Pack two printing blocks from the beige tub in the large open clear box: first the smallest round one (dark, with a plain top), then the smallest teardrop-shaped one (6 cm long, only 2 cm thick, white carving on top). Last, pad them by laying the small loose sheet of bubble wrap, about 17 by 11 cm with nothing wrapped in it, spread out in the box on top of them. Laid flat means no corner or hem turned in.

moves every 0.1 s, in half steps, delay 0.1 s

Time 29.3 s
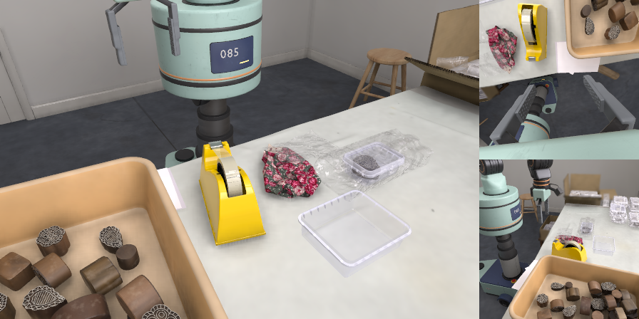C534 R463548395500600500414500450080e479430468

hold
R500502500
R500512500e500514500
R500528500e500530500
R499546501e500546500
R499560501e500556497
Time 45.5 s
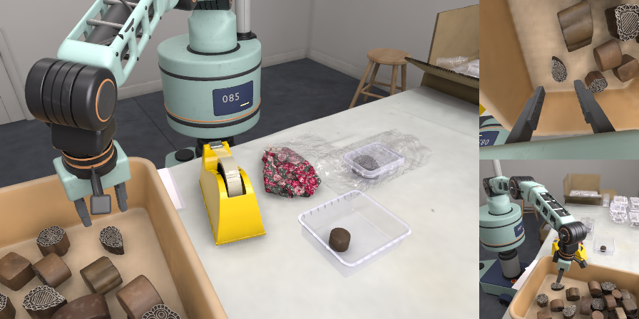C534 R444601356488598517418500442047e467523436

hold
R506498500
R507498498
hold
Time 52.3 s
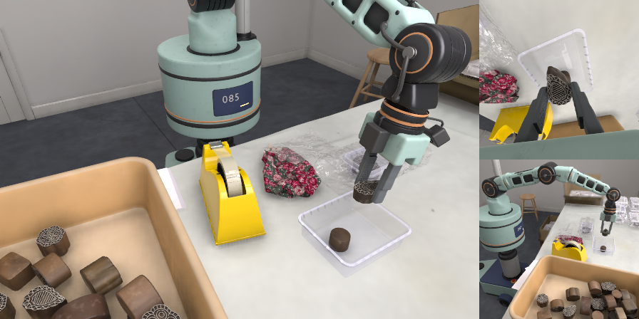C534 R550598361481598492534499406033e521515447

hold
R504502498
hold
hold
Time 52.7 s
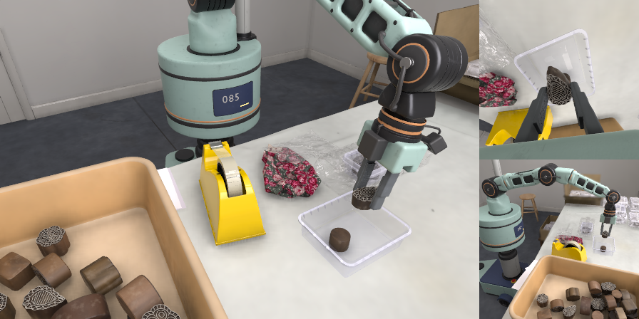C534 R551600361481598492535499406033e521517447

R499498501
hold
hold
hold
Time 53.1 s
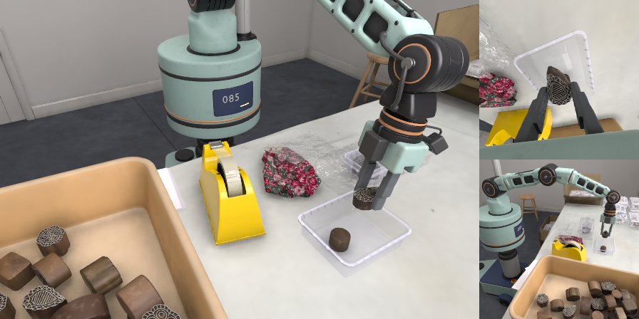C534 R551600361481598492535499406033e521517447

hold
hold
R500498500
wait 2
R499520499
R496542499
R496564499
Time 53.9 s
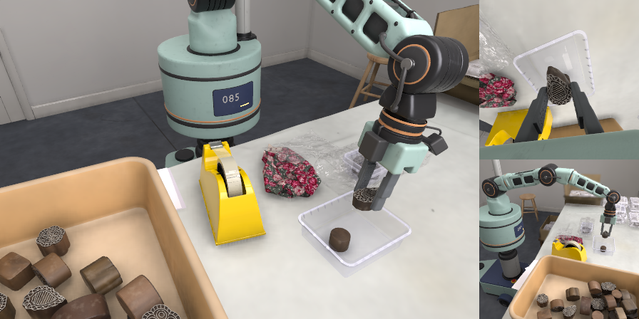C534 R551602360481598492535499406033e521518447

R494572500
R497570500
R499566501
R499554501
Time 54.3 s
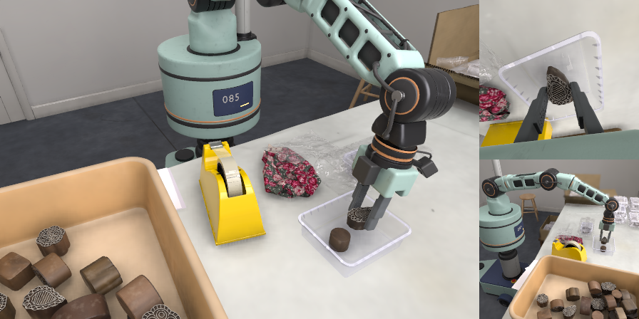C534 R550613360481598493535500406033e522524445

R500540500
R500522500500500500500
hold
hold
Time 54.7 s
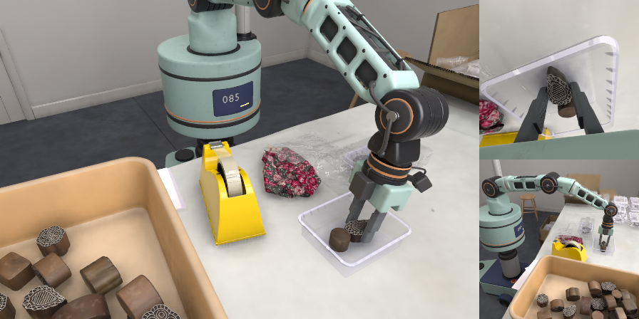C534 R550619360481598493535500406033e522529445

hold
hold
hold
R500500500
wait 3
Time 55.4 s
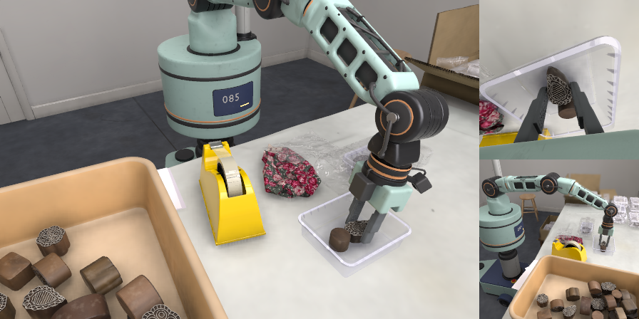C534 R550619360481598493534500406033e522529444

R501500501500500500511
hold
hold
hold
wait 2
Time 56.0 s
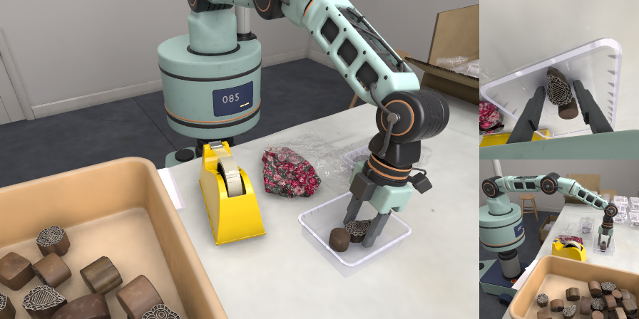C534 R550620360480598493535500406044e522529445

R503484500
R507458501
R514424505
R521392509
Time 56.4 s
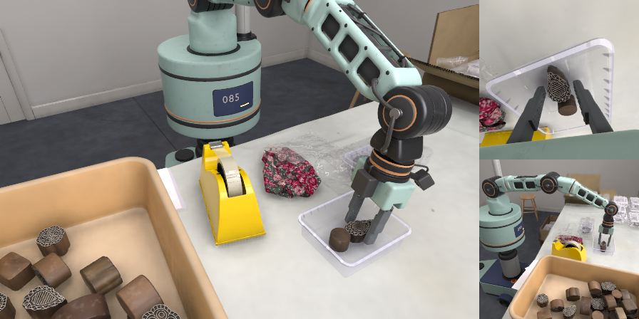C534 R551616360481598493534500406044e522528445

R524372515503496497500
R525362526504492493500
R515378545505488491500
R499412571505488491500
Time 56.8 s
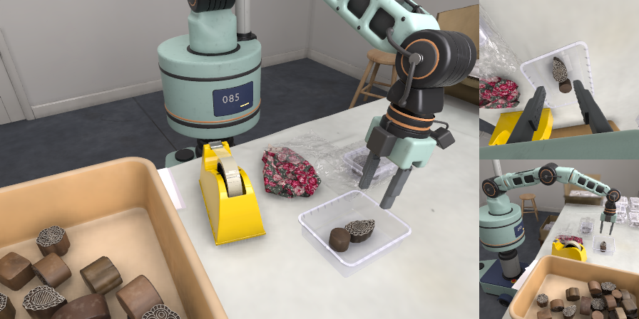C534 R555597363483598493537500407044e523517447

R485446594505488491500e472352556
R471472617505488491500
R463484631505490491500
R456492641505490491500
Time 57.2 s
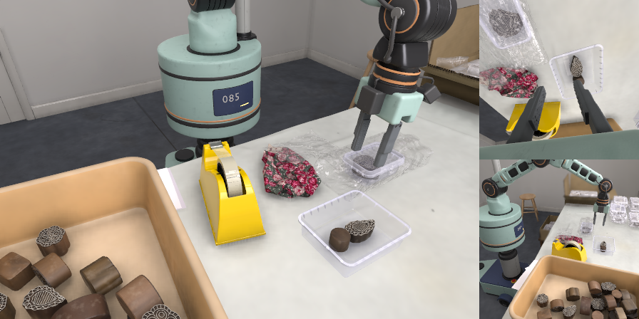C534 R553588378488599495543500410044e518494455

R455498645505490491500
R455498648505488491500
R455500648505488491500
R455502645505488491500
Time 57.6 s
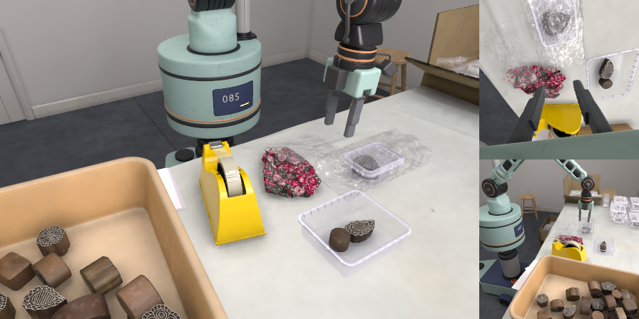C534 R545587400493600496549500413044e511474467

R455506640505490491500
R462514624505490491500
R468522603507490493500
R479528571
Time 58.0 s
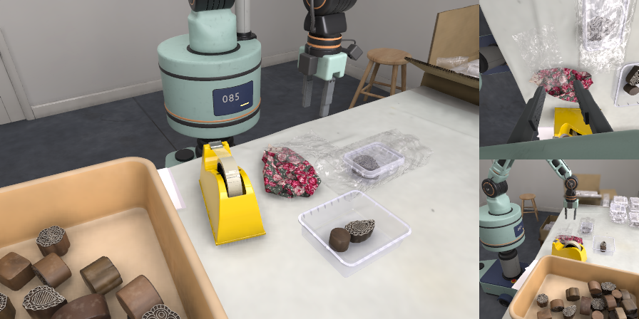C534 R539588422498600498554499416044e503462477

R488530544503496497500
R493524521
hold
R499506501
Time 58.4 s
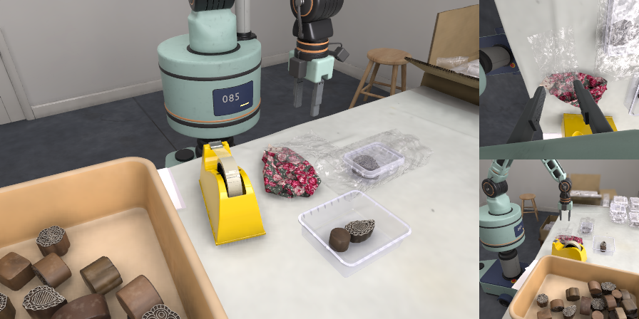C534 R536593429500600500556500417044e501460479

R499502501
hold
hold
R502522504500500500532
R504544507
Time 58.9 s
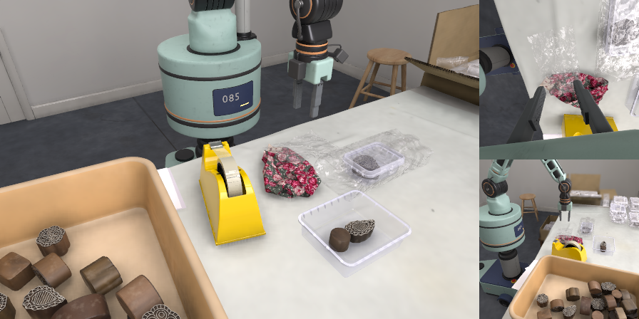C534 R536593429500600500556500417044e501461479

R507568510500498500500
R507578510
R506578508
R504572507
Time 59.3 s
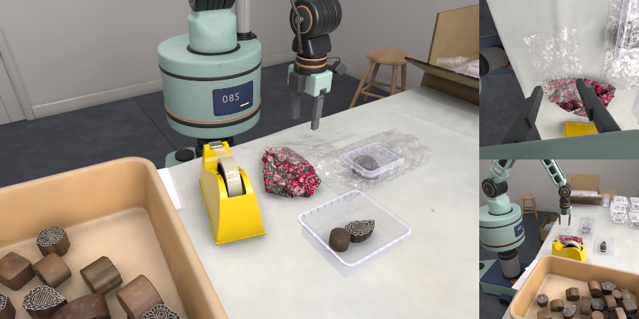C534 R537602430500600500556500417065e504465474

R503562503
R501554501
R500544500
R500534500
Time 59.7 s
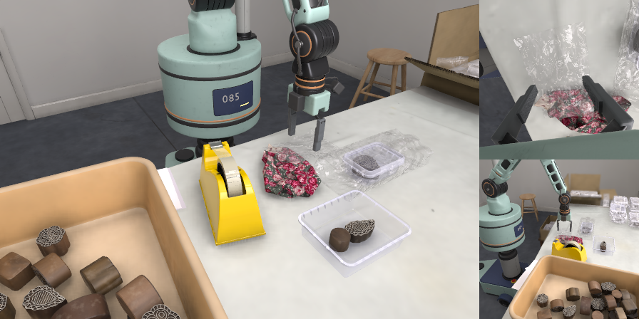C534 R538613431500600500556500417076e508471469

R499524501
R499520501
R500514503
hold
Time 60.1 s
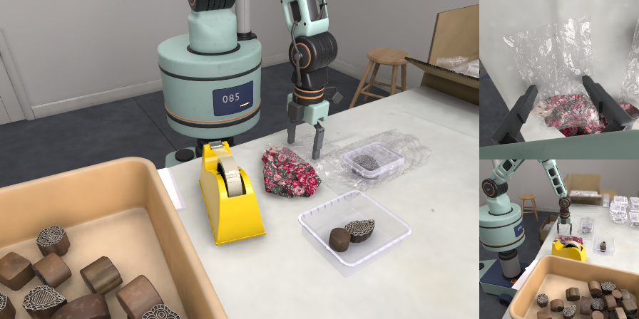C534 R538618431500600500556500417076e510474466

hold
hold
R500508500500500500485
R500510500
R500512500
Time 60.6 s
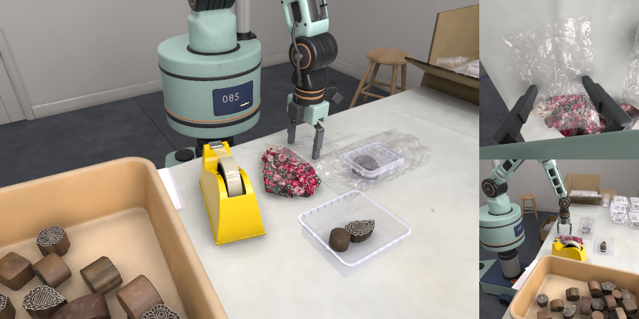C534 R538618431500600500557500418075e510475466

R500514500
R500516500
hold
hold
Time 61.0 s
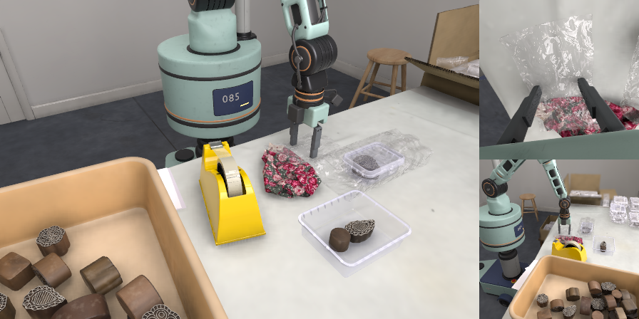C534 R538619431500600500557500418059e511475466

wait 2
R499510501500500500490
R499514501500500500490
R499516501500500500490
R499518501
R499514501500500500490
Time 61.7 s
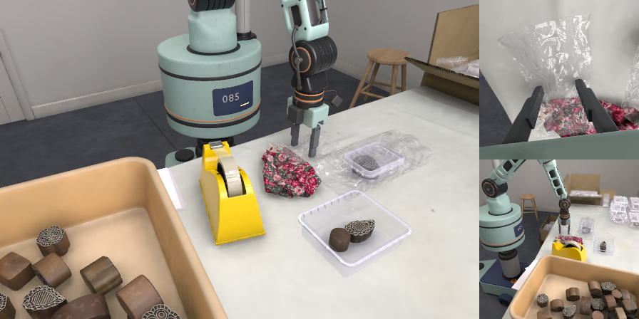C534 R538620431500600500557500418048e511476465

R499512501
hold
hold
hold
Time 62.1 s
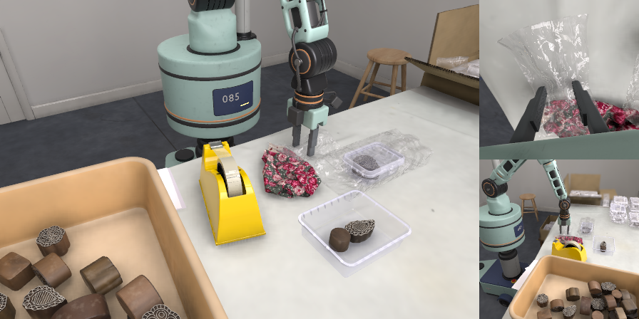C534 R538621431500600500557500418040e511476465

hold
hold
hold
hold
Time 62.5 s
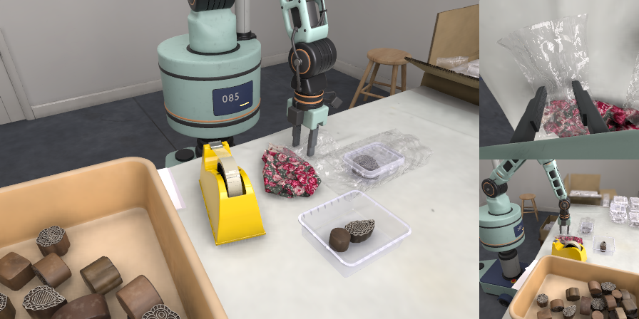C534 R538621431500600500556500417040e511476465

R499510501500500500490
R499514501500500500490
R499516501500500500490
hold
R497514500500500500490
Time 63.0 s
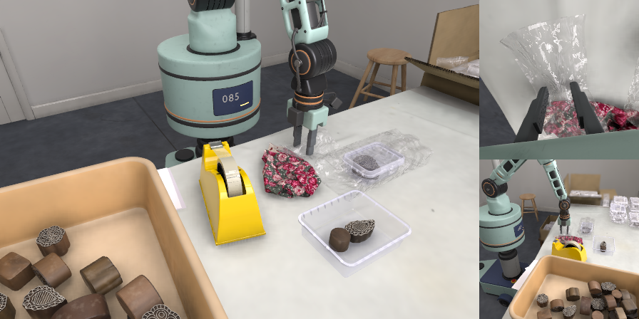C534 R538622431500600500557500418029e511477465

hold
hold
hold
hold
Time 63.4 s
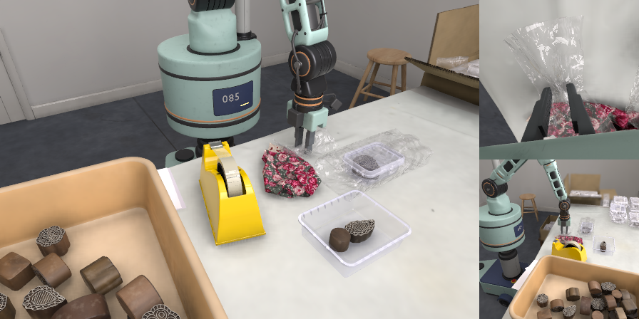C534 R538622431500600500557500418023e512477464

hold
R497508500500500500490
R497510500500500500490
R497510500500500500490
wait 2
R500506500500500500494
R500506500501500501494
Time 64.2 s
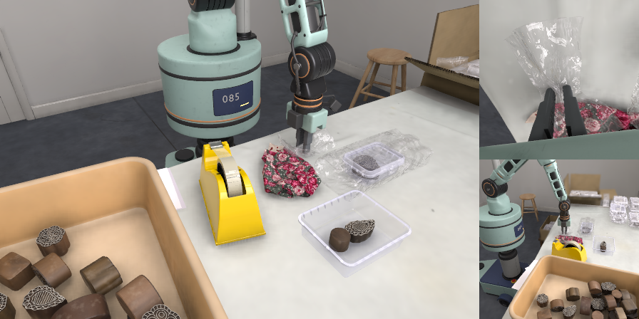C534 R538623431500600500557500418012e512478464

hold
hold
hold
R500476500500500500490
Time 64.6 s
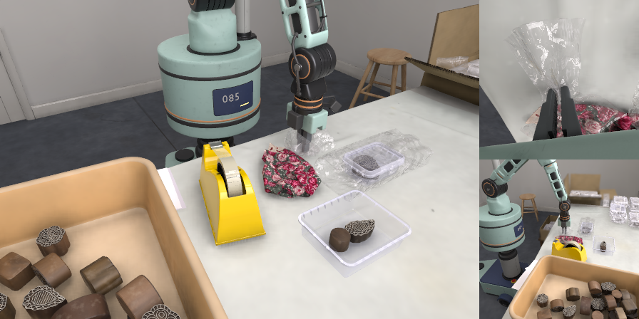C534 R538623431500600500557500418006e512478463

R500446500
R500408500
R500382500e465424563
R500368497500502500500
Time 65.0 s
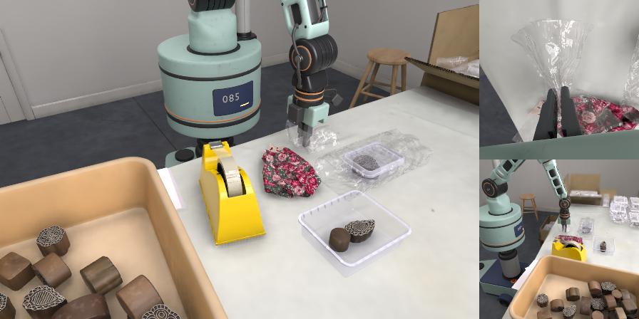C534 R538617431500600500557500418005e510474467

R501364490
R505382457500504500500
R510410421
R516446388
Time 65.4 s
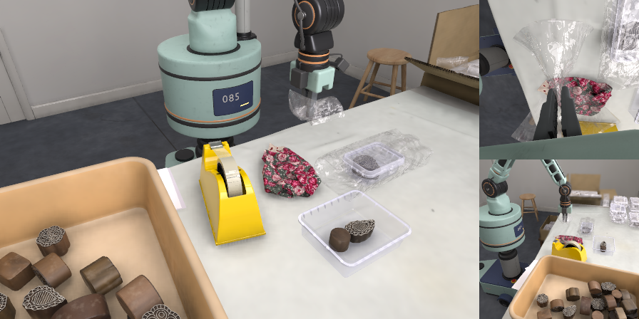C534 R538596429500600500556500417005e503462477

R517474369500504500500
R517490361
R517498358500504500500
R517498358
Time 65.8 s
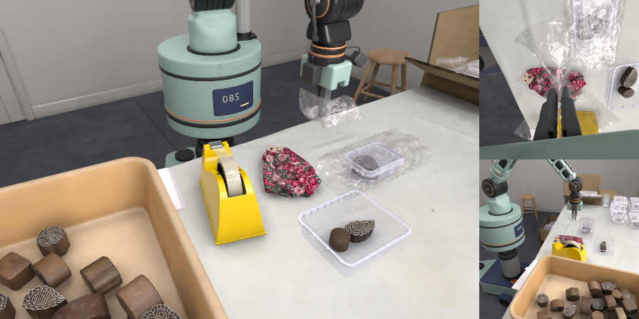C534 R541590410500600500554500416005e503467470

R517500358
R517502358500504500500
R517500358
R515504362499504499500
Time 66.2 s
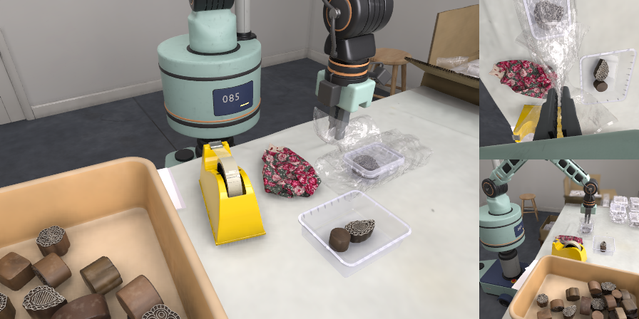C534 R544589387500600501554501416005e505481458

R515510368
R513520391497502500500
R511530413497502500500
R510534446
